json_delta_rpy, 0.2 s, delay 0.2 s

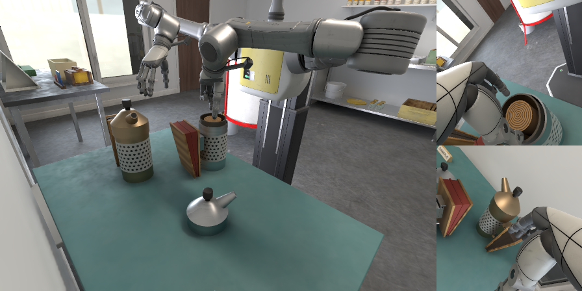R 523 -141 243, 0 0 -100, 91 42 0, 103, tips 9 -8 133, 25 111 135, 6 111 135, -11 111 131. L 449 88 210, 1 0 -100, 50 87 1, 45, tips 12 -9 134, 17 -92 135, 7 -47 78, -11 -44 69. Camera 920 630 461, -60 -65 -47, -75 66 4

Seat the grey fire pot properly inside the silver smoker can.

{"left": {"position": {"x": -0.3, "y": 0.3, "z": 12.3}, "middle": {"middle_x": 0.0, "middle_y": 0.0, "middle_z": 1.3}}}
